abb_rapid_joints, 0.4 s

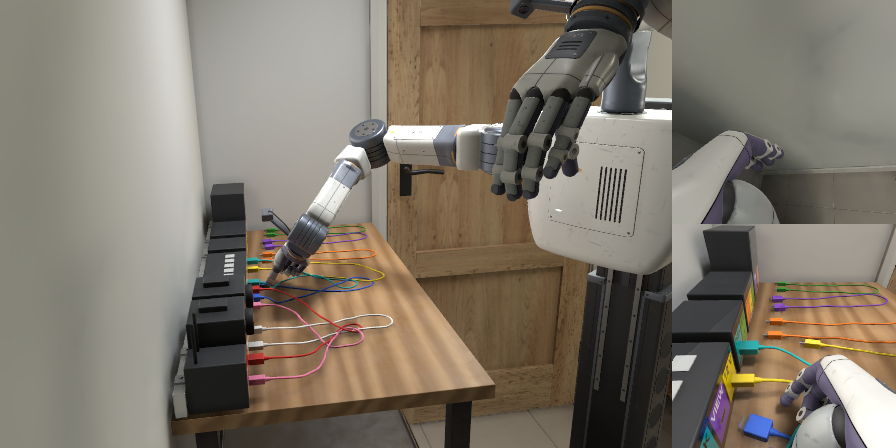R joints 87 80 -117 99 -135 93 3, 409 -640 26, 36 -45 -82, -77 -63 0, 27, tips 12 17 125, 15 75 125, 7 43 74, -10 40 66, -21 39 60. L joints 111 35 -71 85 76 -98 47, 602 170 433, 0 0 -100, -100 0 0, 96, tips 15 12 123, 21 -106 124, 4 -106 125, -13 -107 122, -28 -104 102. Torso joints 697. Base. Camera 1104 463 551, -61 -74 -29, -77 64 -2
T_ROB_R: MoveAbsJ [87.3,80.3,-117.0,99.4,-134.7,93.2,2.8], vmax, fine, tool0;
T_ROB_R: g_MoveTo 27.5;
T_ROB_R: Set_thumb [12.3,16.7,124.6];
T_ROB_R: Set_index [15.2,75.0,125.4];
T_ROB_R: Set_middle [6.5,43.3,74.5];
T_ROB_R: Set_ring [-10.0,40.0,65.9];
T_ROB_R: Set_little [-21.4,38.9,59.5];
T_ROB_L: MoveAbsJ [111.1,35.1,-71.4,85.4,76.2,-98.0,47.2], vmax, fine, tool0;
T_ROB_L: g_MoveTo 96.0;
T_ROB_L: Set_thumb [15.1,12.0,123.1];
T_ROB_L: Set_index [21.1,-105.7,124.2];
T_ROB_L: Set_middle [4.0,-106.2,125.3];
T_ROB_L: Set_ring [-12.5,-106.9,121.5];
T_ROB_L: Set_little [-28.1,-104.4,102.2];
Set_torso [697.1];
Set_base [0.0,0.0,0.0];

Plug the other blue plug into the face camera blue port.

T_ROB_R: MoveAbsJ [87.9,81.1,-116.5,100.8,-134.8,94.6,2.6], vmax, fine, tool0;
T_ROB_R: g_MoveTo 26.5;
T_ROB_R: Set_thumb [15.1,18.2,124.6];
T_ROB_R: Set_middle [6.5,43.9,73.9];
T_ROB_R: Set_ring [-10.0,39.9,65.9];
T_ROB_R: Set_little [-21.2,38.9,59.5];
T_ROB_L: MoveAbsJ [111.1,35.2,-71.4,85.4,76.2,-98.0,47.2], vmax, fine, tool0;
